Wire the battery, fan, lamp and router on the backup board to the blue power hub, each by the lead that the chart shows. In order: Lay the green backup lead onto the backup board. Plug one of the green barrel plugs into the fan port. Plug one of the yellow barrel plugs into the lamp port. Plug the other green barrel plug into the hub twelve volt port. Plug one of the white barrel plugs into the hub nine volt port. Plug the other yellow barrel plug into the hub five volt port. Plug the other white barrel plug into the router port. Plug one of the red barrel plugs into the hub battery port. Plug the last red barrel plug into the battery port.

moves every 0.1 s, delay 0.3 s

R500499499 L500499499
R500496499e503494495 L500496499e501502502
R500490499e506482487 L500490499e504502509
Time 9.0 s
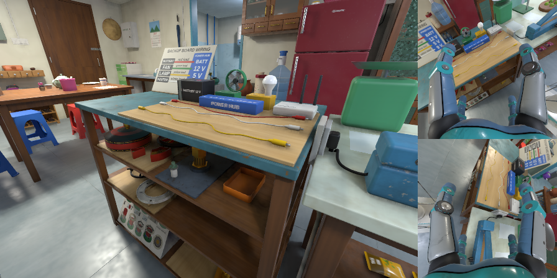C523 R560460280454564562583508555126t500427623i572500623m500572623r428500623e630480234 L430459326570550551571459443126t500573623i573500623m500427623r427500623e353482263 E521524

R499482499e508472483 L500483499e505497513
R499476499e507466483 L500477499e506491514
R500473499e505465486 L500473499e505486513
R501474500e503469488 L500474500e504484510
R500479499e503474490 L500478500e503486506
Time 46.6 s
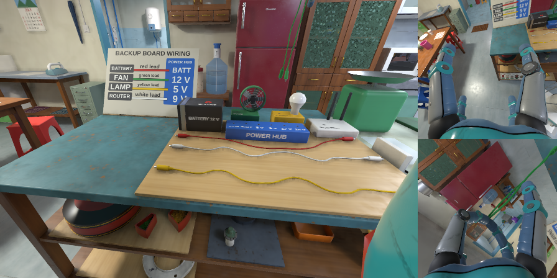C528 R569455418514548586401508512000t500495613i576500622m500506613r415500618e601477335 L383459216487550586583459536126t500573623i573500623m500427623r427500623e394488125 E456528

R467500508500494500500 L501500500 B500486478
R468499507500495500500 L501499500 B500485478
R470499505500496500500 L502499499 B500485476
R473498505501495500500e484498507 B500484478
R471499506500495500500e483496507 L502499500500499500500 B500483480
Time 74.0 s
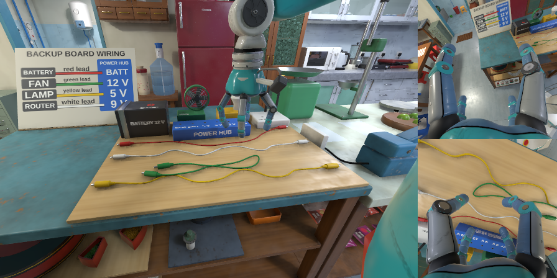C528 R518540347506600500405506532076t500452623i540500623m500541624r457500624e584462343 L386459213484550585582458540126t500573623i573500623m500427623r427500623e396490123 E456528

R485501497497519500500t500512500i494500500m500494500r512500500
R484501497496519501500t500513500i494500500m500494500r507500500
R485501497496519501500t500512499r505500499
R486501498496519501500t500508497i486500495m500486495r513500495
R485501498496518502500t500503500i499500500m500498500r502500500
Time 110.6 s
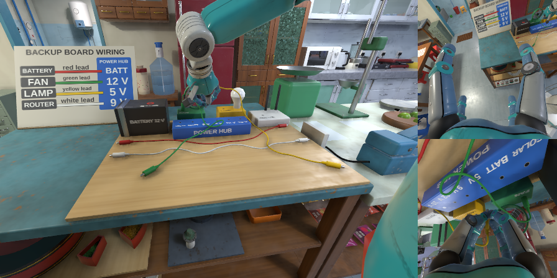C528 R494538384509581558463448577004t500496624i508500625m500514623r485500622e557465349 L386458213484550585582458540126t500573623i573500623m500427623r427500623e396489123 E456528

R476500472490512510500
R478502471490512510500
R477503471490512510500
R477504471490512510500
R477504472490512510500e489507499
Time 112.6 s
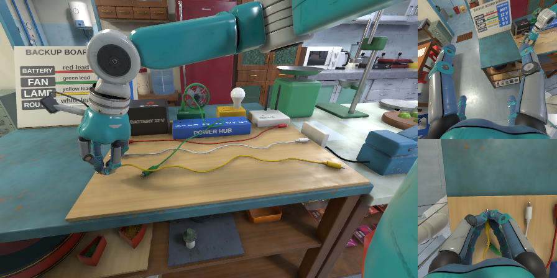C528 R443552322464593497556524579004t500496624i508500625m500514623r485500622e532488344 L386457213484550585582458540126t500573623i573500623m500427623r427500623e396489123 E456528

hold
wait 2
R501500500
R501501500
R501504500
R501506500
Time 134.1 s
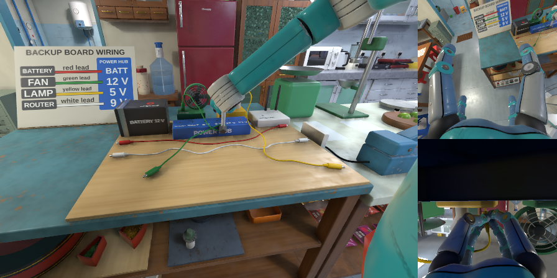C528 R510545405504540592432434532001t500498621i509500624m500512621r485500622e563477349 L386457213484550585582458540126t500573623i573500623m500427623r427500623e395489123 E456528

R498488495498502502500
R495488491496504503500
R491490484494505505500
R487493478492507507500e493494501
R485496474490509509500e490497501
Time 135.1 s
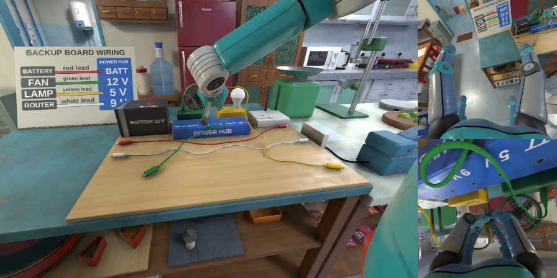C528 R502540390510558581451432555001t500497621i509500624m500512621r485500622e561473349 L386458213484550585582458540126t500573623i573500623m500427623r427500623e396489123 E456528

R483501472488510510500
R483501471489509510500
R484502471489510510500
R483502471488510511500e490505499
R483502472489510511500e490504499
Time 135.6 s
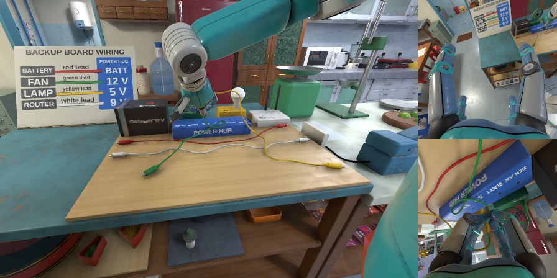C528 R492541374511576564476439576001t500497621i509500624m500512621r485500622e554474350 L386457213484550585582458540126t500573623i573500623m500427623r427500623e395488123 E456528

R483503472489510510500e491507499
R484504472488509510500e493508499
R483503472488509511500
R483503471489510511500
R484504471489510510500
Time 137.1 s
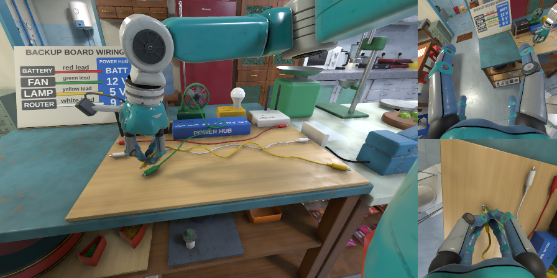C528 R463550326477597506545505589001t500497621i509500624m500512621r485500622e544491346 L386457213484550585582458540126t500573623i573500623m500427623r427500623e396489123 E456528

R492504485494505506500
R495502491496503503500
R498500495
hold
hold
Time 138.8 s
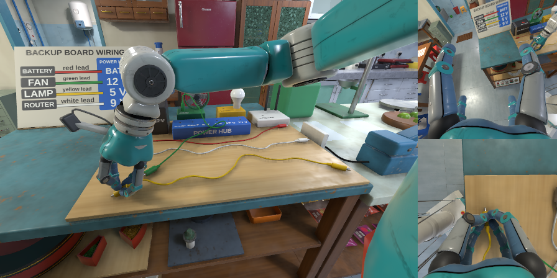C528 R456557314462592494554527580002t500497621i509500624m500512621r485500622e544504342 L386457213484550585582458540126t500573623i573500623m500427623r427500623e395489124 E456528

Rt500503498i498500499m500481488r520500488
Rt500501500i499500500m500499500r501500500
Rt500498500i502500500m500501500r499500500
Rt500497500i503500500m500503500r497500500
Rt500496500i504500500m500504500r496500500
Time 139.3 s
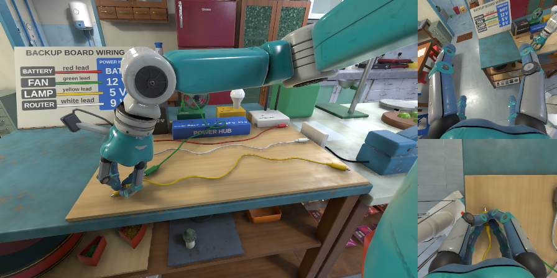C528 R456557314461592494554527580002t500497621i509500624m500512621r485500622e544504342 L386457213484550585582458540126t500573623i573500623m500427623r427500623e395489124 E456528

Rt500487501i511500499m500509500r490500500
Rt500479502i513500499m500513501r486500501
Rt500478502m500511501r490500501
Rt500489502i506500500m500507501r496500501
R501499499t500499501m500502501r497500502
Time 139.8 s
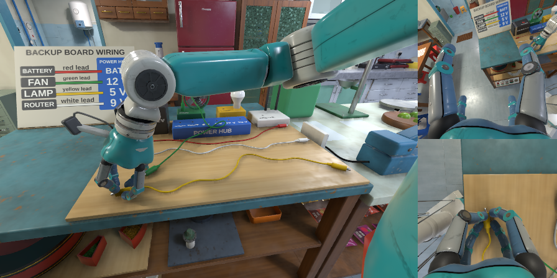C528 R456558314462592494554527580016t500489621i515500624m500518622r479500622e544504342 L386457213484550585582458540126t500573623i573500623m500427623r427500623e395489123 E456528

Rr497500502
Rm500501501
Rm500501501r496500502
hold
R501499499r495500502
R501498499m500502501
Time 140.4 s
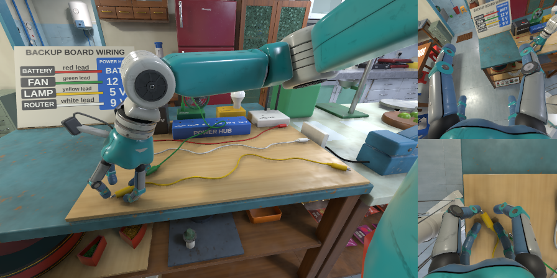C528 R456558314462592494554527580036t500476623i523500623m500525623r474500622e544504342 L386457213484550585582458540126t500573623i573500623m500427623r427500623e395489123 E456528

R502494500r495500502e502494503
R503489500m500499500r495500501
R504486500m500497500r500500499
R504485501r505500499
R503487500r506500499
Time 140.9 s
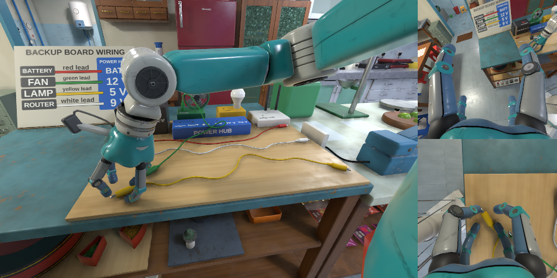C528 R456557314462592494554527580037t500476623i523500623m500527624r471500624e545503342 L386457213484550585582458540126t500573623i573500623m500427623r427500623e396489123 E456528

R502491500
R501495500
hold
Rr501500500
hold
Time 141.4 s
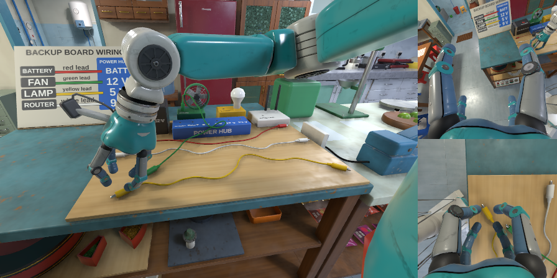C528 R458551314462592494554527580034t500476623i523500623m500524624r475500623e546500344 L386457213484550585582458540126t500573623i573500623m500427623r427500623e396489123 E456528

hold
R501498500500498500500
R501498500500496500500
R500499501500492500500
R500499501500488500500
R500499501500485500500
R501499501500483500500
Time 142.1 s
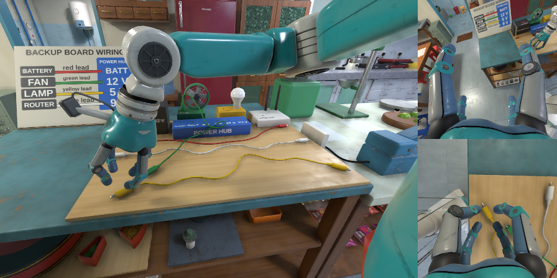C528 R458551314462592493550527582034t500476623i523500623m500524624r476500623e546499344 L386457213484550585582458540126t500573623i573500623m500427623r427500623e395489123 E456528

R501500501500482500500
R501500501500482500500
R500500501500484500500
R500500501500486500500
R500500501500490500500
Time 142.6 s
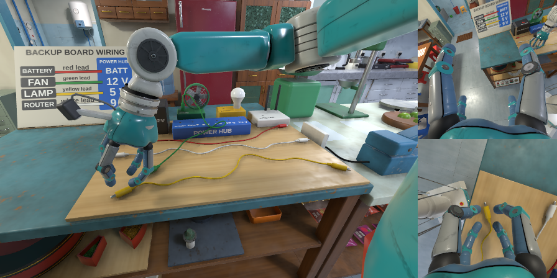C528 R458551315466592482523527593034t500476623i523500623m500524624r476500623e546497345 L386457213484550585582458540126t500573623i573500623m500427623r427500623e395489123 E456528

R501499500500494500500
R501499500500497500500
hold
hold
hold
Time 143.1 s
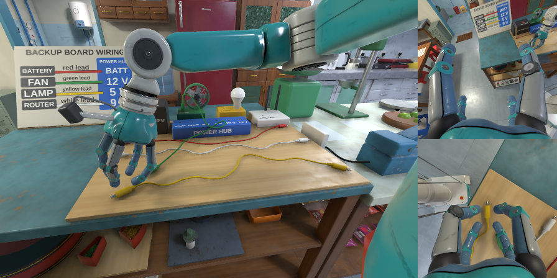C528 R458552315471592475504527596034t500476623i523500623m500524624r476500623e545497345 L386457213484550585582458540126t500573623i573500623m500427623r427500623e396489123 E456528

R499501498
R498505497
R498510497
R498513498e495504498
R498512498
R499509498501500500500
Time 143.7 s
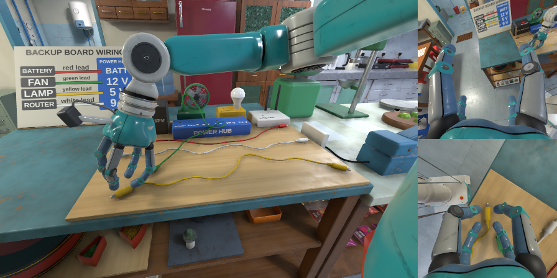C528 R458553314471592475504527596034t500476623i523500623m500524624r476500623e544498345 L386457213484550585582458540126t500573623i573500623m500427623r427500623e396489123 E456528

R500506499
R501504500m500501500
Rm500501500
hold
Rm500502500r498500501
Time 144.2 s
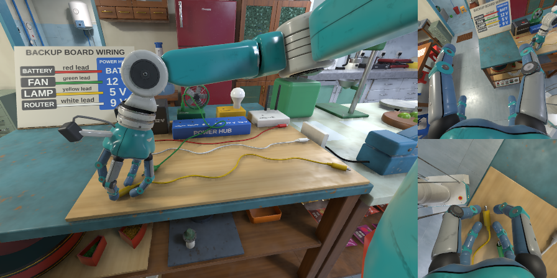C528 R457558314470593476504526596033t500476623i523500623m500523623r477500623e543499344 L386457213484550585582458540126t500573623i573500623m500427623r427500623e395489124 E456528

hold
Rt500504500i495500500m500498501r502500501
Rt500511500i487500500m500490501r509500501
R500501499t500512500r510500501
Rt500511500i493500499m500490501r510500501
Rt500503500i494500499m500502500r498500500
Rt500509494i484500490m500483490r516500490
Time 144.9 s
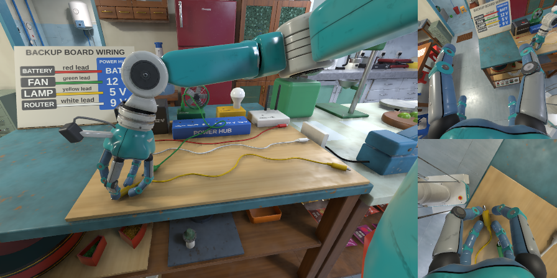C528 R457559314471593476504526596022t500482623i517500624m500518623r483500623e543499344 L386457213484550585582458540126t500573623i573500623m500427623r427500623e395489123 E456528

Rt500518486i471500478m500469476r530500477
Rt500523483i467500472m500464471r535500472
Rt500521484i467500471
Rt500514490i474500478m500469475r533500474
Ri474500477m500468474
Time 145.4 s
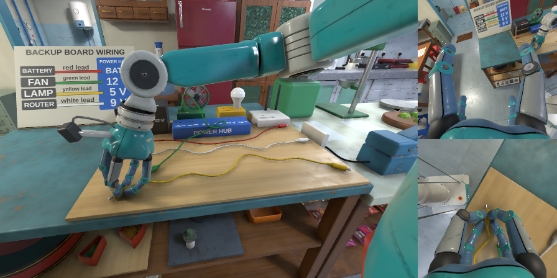C528 R456558314470592476504526596007t500492619i507500621m500513622r486500622e542499344 L386457213484550585582458540126t500573623i573500623m500427623r427500623e395489124 E456528

Rt500514490i473500476m500467473r534500472
Rt500514489i472500475m500467472r535500471
Rt500505500i488500495m500466471
Rt500499505i499500502
hold
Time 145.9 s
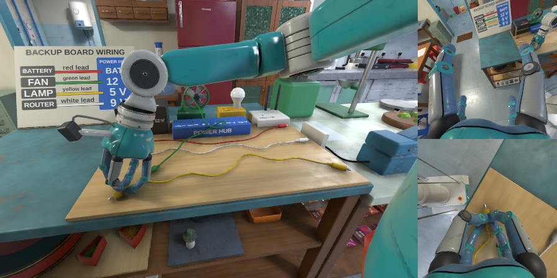C528 R456558314470592476504526596003t500496617i505500619m500512622r486500622e543499344 L386457213484550585582458540126t500573623i573500623m500427623r427500623e395488124 E456528

R502504500t500501504i499500502
Rt500503502i497500500
Rt500505501i497500499
hold
hold
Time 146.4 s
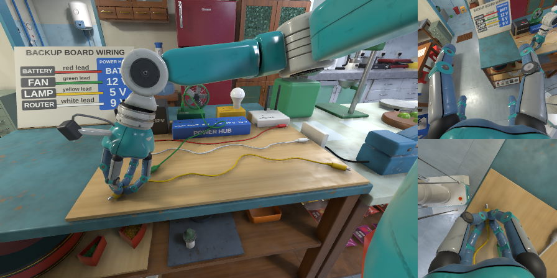C528 R456557314470592475504527596006t500493623i508500623m500513622r487500622e543499344 L386457213484550585582458540126t500573623i573500623m500427623r427500623e395489124 E456528

hold
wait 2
R501504502
R502500502
R503495504502500498500
R506488509504499497500
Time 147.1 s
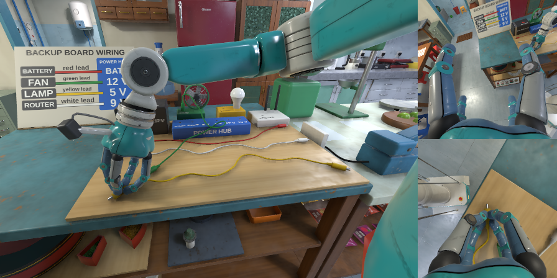C528 R456557314470592475503527596006t500494625i508500624m500513622r487500622e543499344 L386457213484550585582458540126t500573623i573500623m500427623r427500623e395489124 E456528

R509481514506497497500t500501495
R515480523510494495500t500495497
R519481530513493494500t500492497
R522482534514492493500t500499497
R524483535515492492500t500504499i496500498m500466471
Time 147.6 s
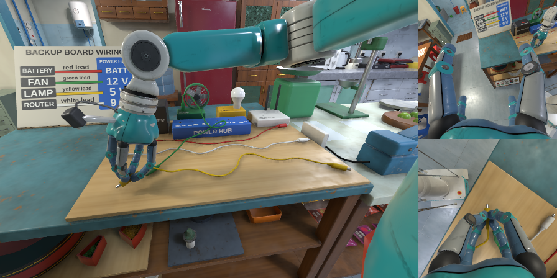C528 R460552319475595481501520598006t500493624i508500624m500513622r487500622e544495345 L386457213484550585582458540126t500573623i573500623m500427623r427500623e395488123 E456528

R524484536515492492500t500506500i494500497
R523486536515491492500
R523487536515491492500e511480503
R524487536515492492500t500502500i498500499
R524488536516492493500
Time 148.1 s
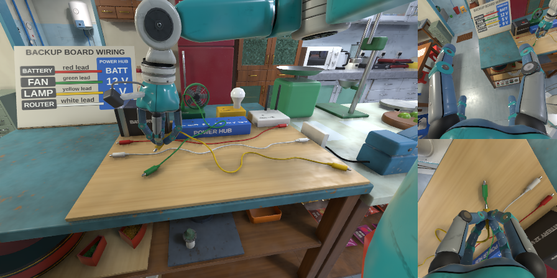C528 R472543339489599505487493599006t500492622i507500623m500512622r487500622e549483349 L386457213484550585582458540126t500573623i573500623m500427623r427500623e395488123 E456528

R524489535516491493500
R524490536515491492500
R524491536515492492500
R524492536515492492500
R524493535515491493500
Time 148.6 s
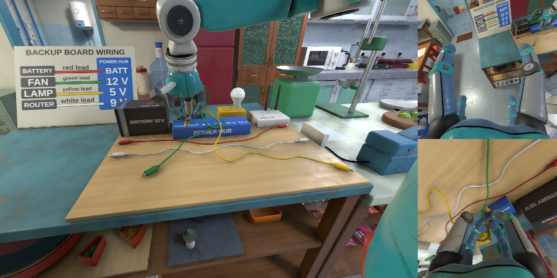C528 R485538359499594533468468589006t500493623i507500623m500512622r487500622e556475350 L386457213484550585582458540126t500573623i573500623m500427623r427500623e395489123 E456528

R524494535516492493500e517493498
R524495536516492492500e516493498
R524496536515491492500e516496497
R524497535515491493500e516498497
R522497532514493494500
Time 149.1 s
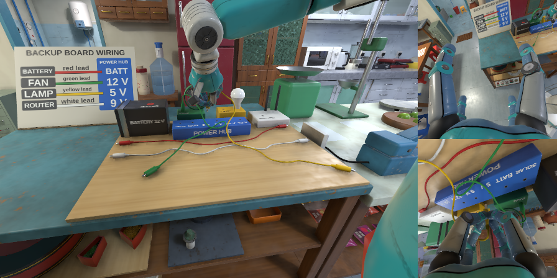C528 R498535380505581559450451571006t500493623i507500623m500512622r487500622e565471349 L386458213484550585582458540126t500573623i573500623m500427623r427500623e396489123 E456528

R519498527512494494500
R513498519508495496500
R508499512505497498500
R504499505503499499500
hold
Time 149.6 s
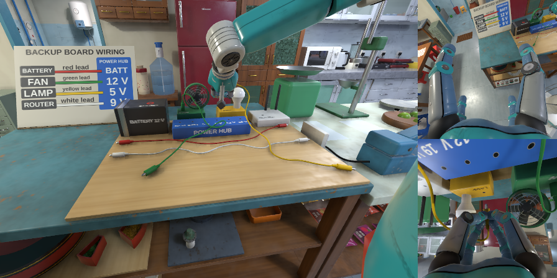C528 R510533398504563578435443550006t500493623i507500623m500513622r486500622e573469347 L386457213484550585582458540126t500573623i573500623m500427623r427500623e395488123 E456528

hold
R501500501502499500500
R501503503504497500500
R502507506508495501500
R503511508511494502500
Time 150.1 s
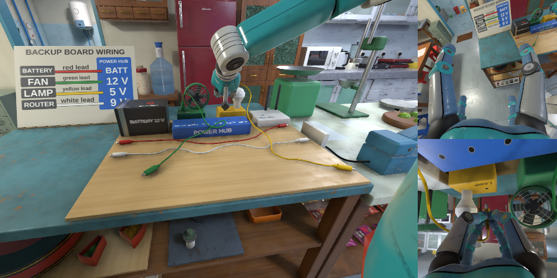C528 R511533400503560580433442546006t500493623i507500623m500513622r486500622e574469347 L386457213484550585582458540126t500573623i573500623m500427623r427500623e395488123 E456528

R504513509512493502500
R503513509512493502500
R502512506509495501500
R501510503506497501500
R501508502
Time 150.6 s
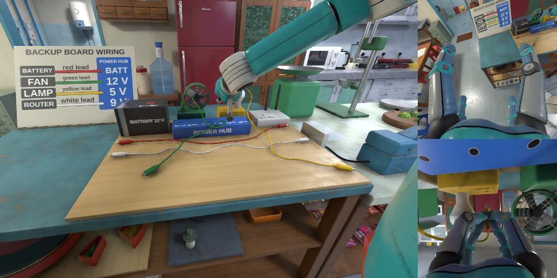C528 R512538405493545589431434528006t500493623i507500623m500513622r487500622e576474347 L386457213484550585582458540126t500573623i573500623m500427623r427500623e395488123 E456528

R501507500501499500500
R501506500
R500506501
R500503501
R500503501
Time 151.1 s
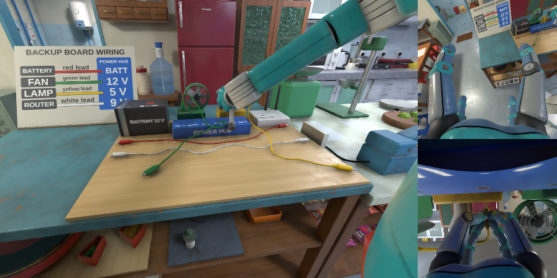C528 R512543406489538592430431520006t500493623i507500623m500513622r487500622e576479347 L386457213484550585582458540126t500573623i573500623m500427623r427500623e395488124 E456528

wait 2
R500504502
R500505503e495501501
R500506503499501500500
R500508504498501500500
R500508504496500500500
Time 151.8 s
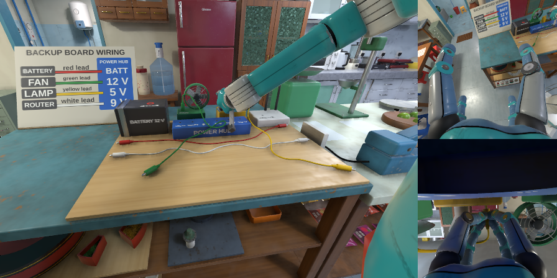C528 R512544406489538592430431520006t500493623i507500623m500513622r486500622e575480347 L386457213484550585582458540126t500573623i573500623m500427623r427500623e395488124 E456528

R500509504493501499500
R501510504491501499500
R501511503491501499500t500502500
R501513502492500499500t500504499
R501514501492500499500t500506499
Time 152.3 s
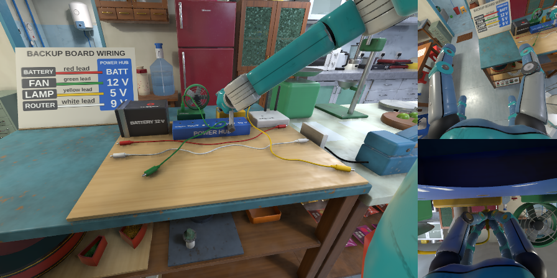C528 R512545407489541590430432522006t500493623i507500623m500513622r486500622e575479347 L386458213484549585582458540126t500573623i573500623m500427623r427500623e395489124 E456528

Rt500508498
R501512501t500508497
R501509500t500509496
R501506499
R501504499
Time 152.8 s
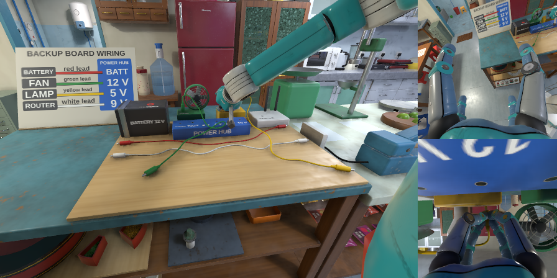C528 R512545407490549586430435529005t500494623i508500623m500513623r486500623e575477347 L386458213484549585582458540126t500573623i573500623m500427623r427500623e395489124 E456528

R501502499
R501501499t500500498
Rt500500497
Rt500500498
hold
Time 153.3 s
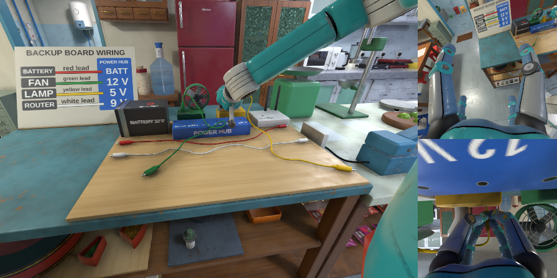C528 R512545406490551586430436530004t500495624i508500623m500513623r486500623e576476347 L386458213484550585582458540126t500573623i573500623m500427623r427500623e396489124 E456528

Rt500502500
hold
hold
R501500499
R501498499
R500496499
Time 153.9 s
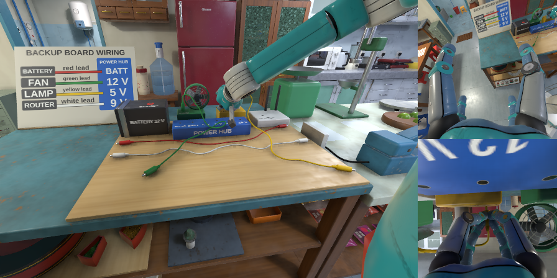C528 R512545406490551585430436530006t500493623i508500623m500513623r487500622e576476347 L386458213484550585582458540126t500573623i573500623m500427623r427500623e396489124 E456528

R499493499498501501500
R499491499497502501500
R498492499496503500500
R498494499495504500500
R498495499495504501500
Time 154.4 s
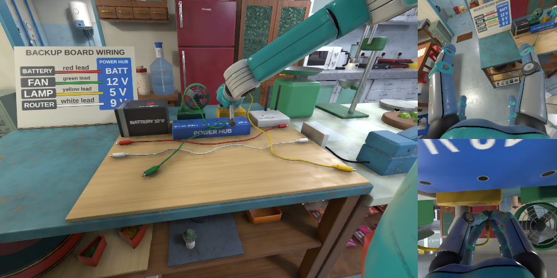C528 R512544406490552585430436531006t500493623i508500623m500513623r487500622e576475346 L386458213484550585582458540126t500573623i573500623m500427623r427500623e396489123 E456528

R498496499496503501500
hold
hold
hold
hold
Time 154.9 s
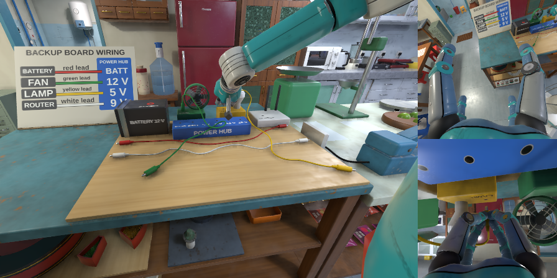C528 R511541405495559581433438541006t500493623i508500623m500513623r487500622e575473347 L386458213484550585582458540126t500573623i573500623m500427623r427500623e396489123 E456528

R500501499
R500504499
R500506499
R501506500
R501505500
R500503500
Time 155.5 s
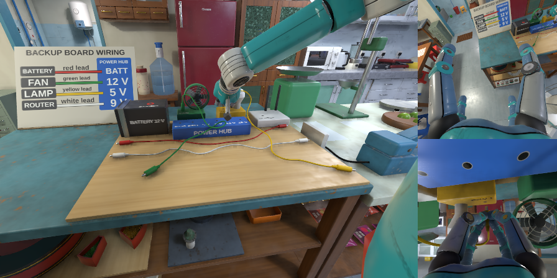C528 R511543405495559580433439541006t500493623i508500623m500513623r487500622e575474347 L386458213484550585582458540126t500573623i573500623m500427623r427500623e396489123 E456528

R500502499
R500502499
hold
hold
R500505499
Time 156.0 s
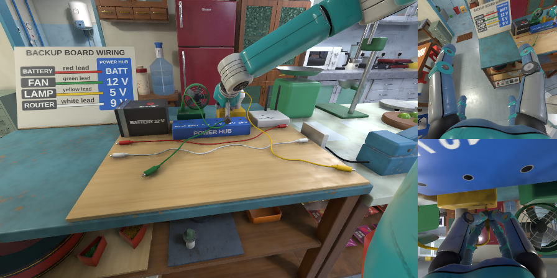C528 R511545405495559581433438541006t500493623i508500623m500513623r486500622e574475347 L386458213484550585582458540126t500573623i573500623m500427623r427500623e396489124 E456528

R500509499
R500511499
R501512499
R501511499
R501509500498500499500
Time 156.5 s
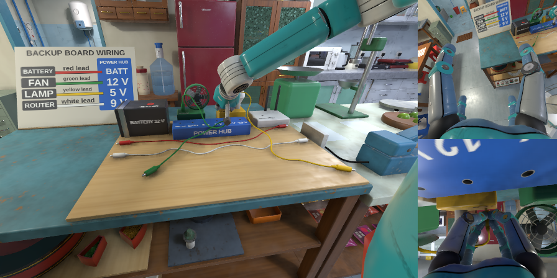C528 R511546406495558581433438540006t500493623i508500623m500513622r486500622e574476348 L386458213484550585582458540126t500573623i573500623m500427623r427500623e396489124 E456528

hold
R500507499
R500504499e497496501
R500500499e498494501
R500498499e501496500
